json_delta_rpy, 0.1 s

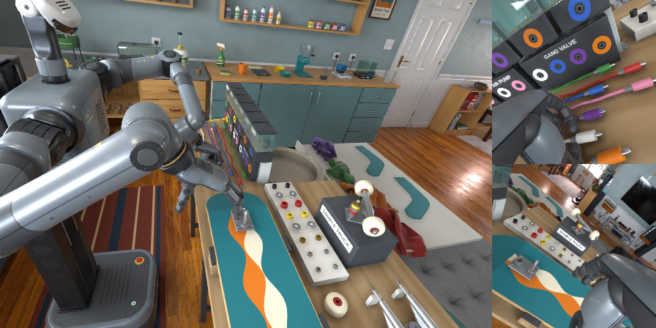R 443 -421 1175, 0 0 -100, 100 0 0, 96, tips 17 -13 122, 29 106 123, 6 107 125, -18 107 121. L 507 42 934, 5 -8 -100, -91 -41 -1, 5, tips 17 -31 108, 25 -60 109, 6 -44 75, -13 -40 67. Base. Camera 393 -826 1570, 24 79 -56, 97 -21 12

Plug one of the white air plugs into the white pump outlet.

{"left": {"grip": 0.00, "index": {"index_x": -1.3, "index_y": 2.5, "index_z": 0.4}}}
